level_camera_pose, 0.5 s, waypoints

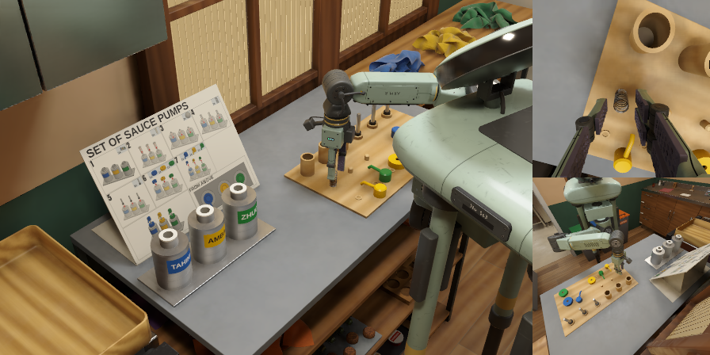R 157 977 1340, 0 100 0, 37 0 93, 36. Base. Camera 1042, -2 60 80, 100 3 0
R539744585500600500537500593036 B500500500

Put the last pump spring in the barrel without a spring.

R539747585500600500537500593015
